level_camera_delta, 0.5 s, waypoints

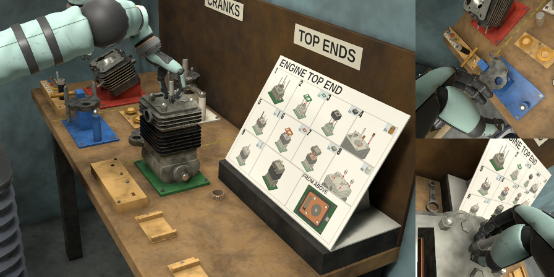R -81 465 1194, 0 100 -1, 94 0 -33, 10, tips 11 28 104, 20 52 105, 5 50 105. L -330 430 1405, 19 91 -38, 42 -42 -80, 32, tips 13 -16 105, 20 -61 105, 5 -62 105. Base. Camera 1477, 1 44 90, 100 -2 0

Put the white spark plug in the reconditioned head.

R502501499500374501514t501492500i500506500m500509500 L501500498500500500501t500500500i500500500m500500500 B500500500
